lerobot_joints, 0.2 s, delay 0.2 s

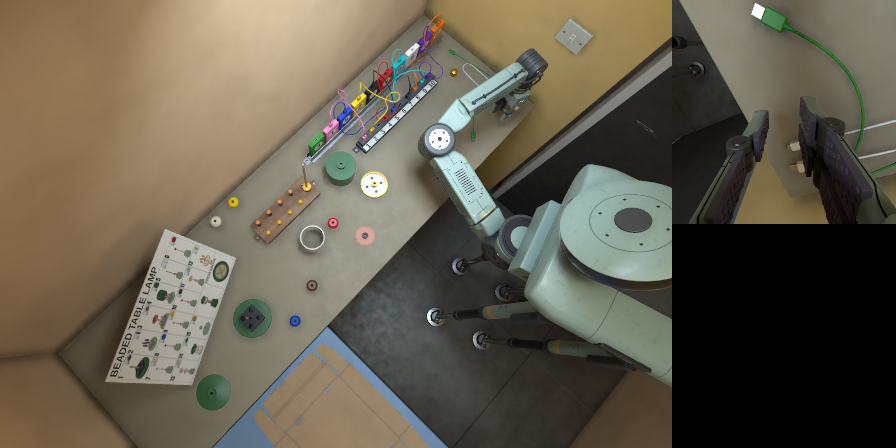R joints 20 98 82 96 -104 -99 11, 399 -472 87, -7 6 -100, 77 -63 -9, 27. Torso joints 610. Base. Camera 563 445 1440, 10 -21 -97, -87 -49 1
{"j1.pos": 20.1, "j2.pos": 97.8, "j3.pos": 82.0, "j4.pos": 96.3, "j5.pos": -103.8, "j6.pos": -98.5, "j7.pos": 10.9, "grip.pos": 23, "t1.pos": 609.8, "forward.pos": 0.0, "left.pos": 0.0, "turn_left.pos": 0.0}

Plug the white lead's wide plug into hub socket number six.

{"j1.pos": 22.7, "j2.pos": 96.5, "j3.pos": 81.0, "j4.pos": 94.2, "j5.pos": -101.8, "j6.pos": -97.7, "j7.pos": 28.2, "grip.pos": 23, "t1.pos": 612.2, "forward.pos": -0.1, "left.pos": 0.1, "turn_left.pos": 0.0}
